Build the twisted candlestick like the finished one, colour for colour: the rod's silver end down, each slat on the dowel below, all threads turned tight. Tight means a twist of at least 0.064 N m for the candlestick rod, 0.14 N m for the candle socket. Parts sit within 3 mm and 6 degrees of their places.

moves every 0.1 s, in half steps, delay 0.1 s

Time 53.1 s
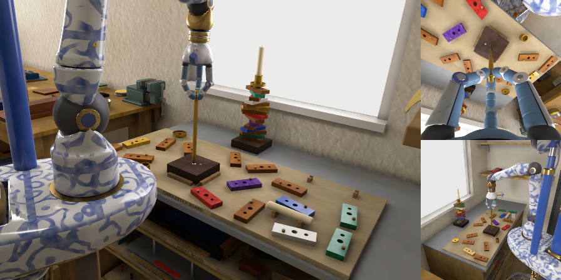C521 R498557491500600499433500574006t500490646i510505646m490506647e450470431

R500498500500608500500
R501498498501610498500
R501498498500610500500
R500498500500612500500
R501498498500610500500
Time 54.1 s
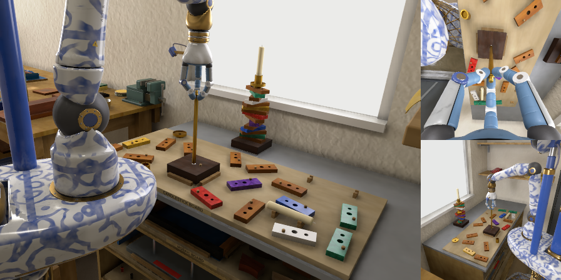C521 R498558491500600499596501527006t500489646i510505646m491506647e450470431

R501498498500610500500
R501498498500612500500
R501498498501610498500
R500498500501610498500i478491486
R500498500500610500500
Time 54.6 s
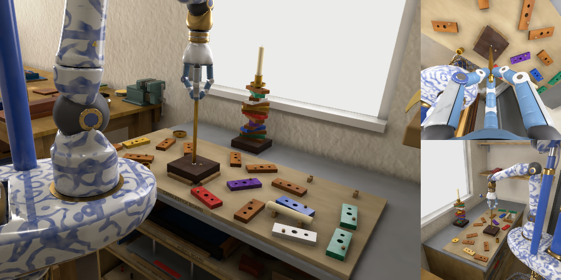C521 R498558491500600500573500432006t500489646i510505646m490506647e449470431

R501498498500610500500
R501498498500610500500
R501498498500610500500
R501498498500610500500
R499498497500588500500
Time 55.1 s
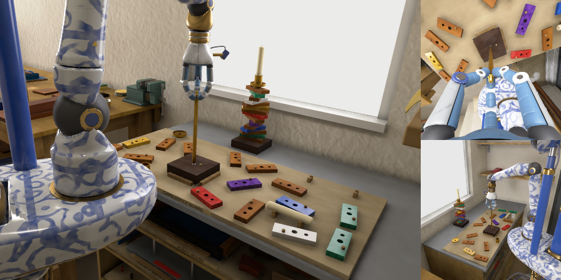C521 R498558491499600500481500402006t500490646i510505646m490506647e450470431

R498498499500544500500
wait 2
Rt500513493i483493490m516489489
Rt500505498i494498497m506496497
R501498498500498500500t500499500i501500500m499500500
R501498498500490500500t500499500i501501500m499501500
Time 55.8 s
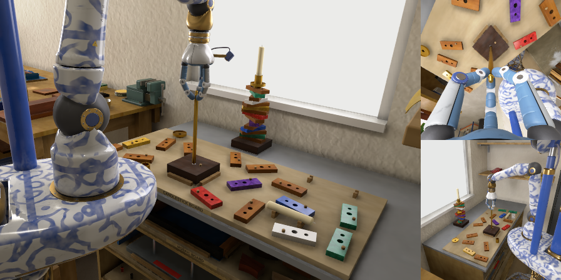C521 R498558491499600500462499407008t500489647i510505646m490506647e450470431

R501500498500454500500t500499500i501501500m499501500
R500500500501416498500t500498499i502501499m499501499
R498500499501398498500t500495499i505503500m495503499
R498500499498394499500t500493499i505503500m494504499
R500500500498392499500t500495500i504503501m495503500
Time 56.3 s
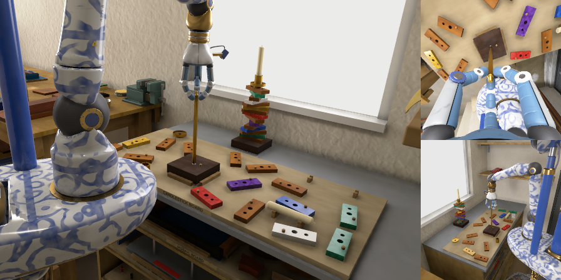C521 R498558491500600500514500401014t500485646i513507646m487507647e449470431

R502500501500392500500m498501500
R500498500500394500500
R500498500500394500500
R500500500500392500500i501500500
R500500500500392500500
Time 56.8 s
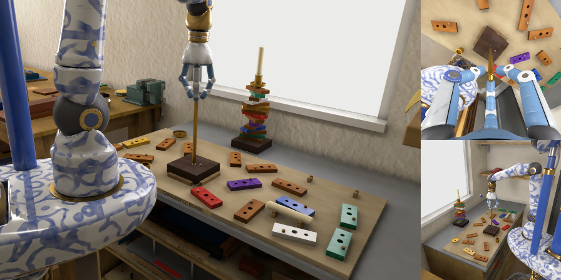C521 R498558491500600500590500457024t500480646i516510647m483510646e449470431

R500500500498394499500
R500500500498394499500
R500500500500394500500
R501500498500394500500
R501500498498392499500
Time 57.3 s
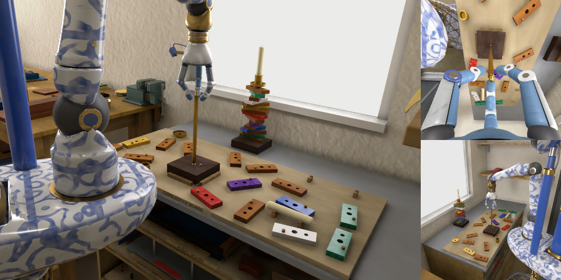C521 R498558491500600500580499560024t500480646i517510647m482510646e449470430

R500500500498392499500
R500498500498394499500
R500498500498392499500
R500500500500394500500
R500500500499394502500
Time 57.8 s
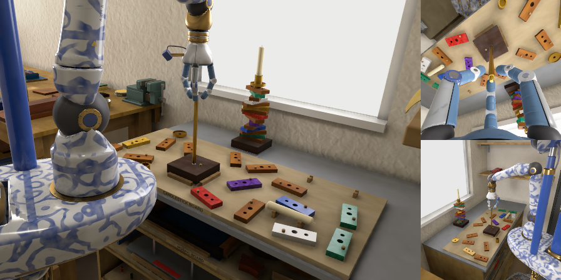C521 R498558491501600500502500600024t500480646i517510647m482510646e449470430

R500500500498392499500
R500500500498392499500
R500500500498392499500
R500500500500394500500
R500498500500392500500
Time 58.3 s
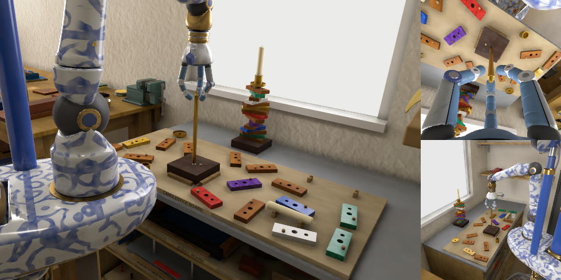C521 R498558491500600500418500557024t500480646i517510647m482510646e449470431

R500498500498400499500
R500500500498438499500
R500500500500478500500
hold
hold
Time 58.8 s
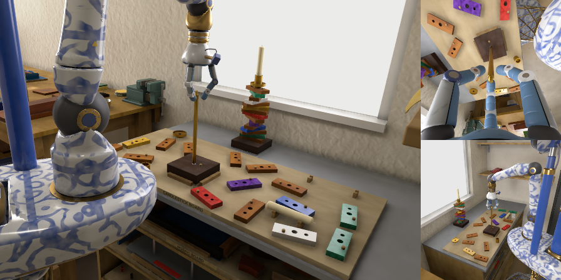C521 R498558491500600500400500493024t500480646i517510647m482510646e449470431

R500500500500500500500t500502500i497499500m502499500
Rt500505500i495498500m504498500
Rm504498500
R498500499t500505500i495497500m504498500
Rt500505500i495497500m504498500
Rt500505500i495497500m504498500
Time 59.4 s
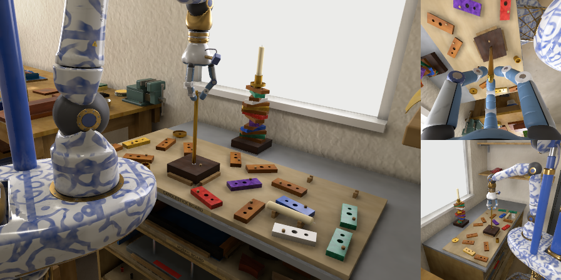C521 R498558491500600500400500493015t500485646i513508647m486508647e449470430

Rt500501500i495497500m504497500
Rt500503498i496497497m504498498
Rt500509495i488493492m511493493
Rt500516491i481489486m519489487
Rt500518491i479488485m520488486
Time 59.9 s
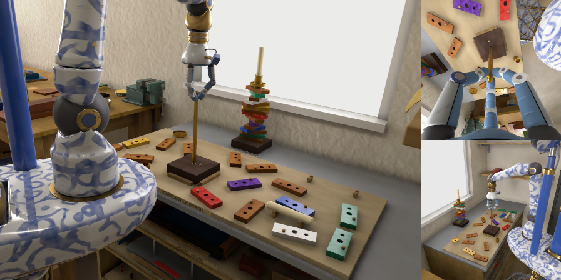C521 R498558491500600500400500493007t500488646i509505646m489506646e449470430

Rt500517491
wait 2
R500498500500508500500
R500498500500544500500
R500498500500584500500
R500498500502604501500
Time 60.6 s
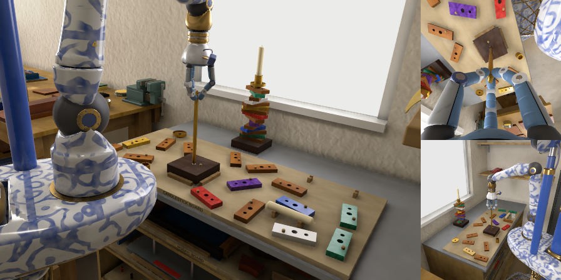C521 R498558491500600500401500515006t500489646i508505646m490506646e449470430

R500498500502608501500
R501498498500610500500
R501498498500610500500
R501498498502610501500
R501498498502610501500
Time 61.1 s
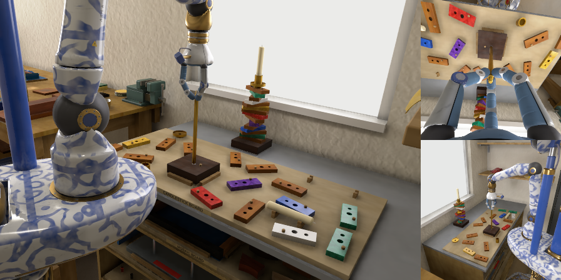C521 R498558491500600500460500591006t500489646i508505646m490507646e449470430

R500498500500610500500
R500500500500610500500
R501498498502610501500
R502498497502604501500
R501498498500586500500m519486485
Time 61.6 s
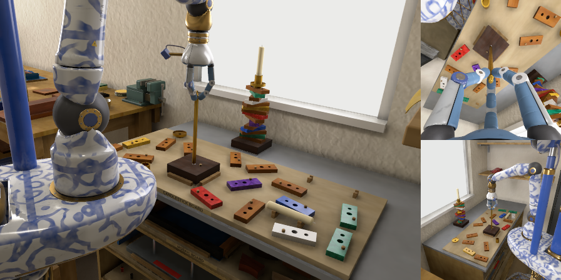C521 R498558491500600500556500583006t500489646i508505646m490507646e449470431

R501498498500568500500
R501500498500556500500
R499498497500554500500
R499498497500552500500
R499498497500552500500
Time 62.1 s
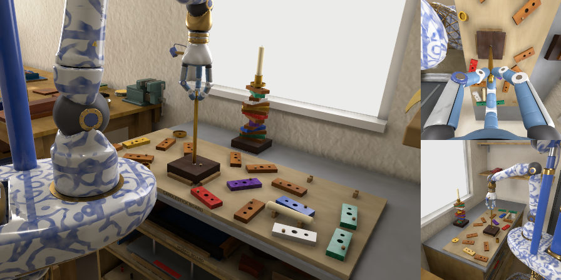C521 R498558491500600500593500537006t500489646i509504646m491507646e449470431

R499498497500554500500i478490485m517486487
R501498498500554500500
R501498498501552498500i477492485m516484487
R499498497501552498500
R498498499502554501500i476493485m514483488
